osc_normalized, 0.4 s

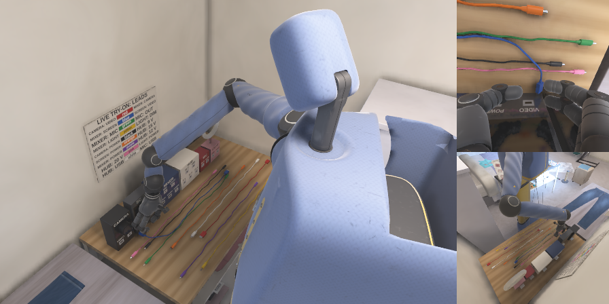R 654 -331 58, 15 9 -98, 23 96 13, 36, tips 0 -29 159, 15 27 160, -15 32 160. Base. Camera 96 514 1234, 19 -76 -61, -96 -28 4

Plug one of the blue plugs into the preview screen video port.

[-0.072, 0.013, 0.037, 0.000, 0.000, 0.000, 0.55, 0.000, 0.000, 0.000, 0.000, 0.000, 0.000, 0.000, -0.037, -0.001, 0.000, 0.000, 0.000]
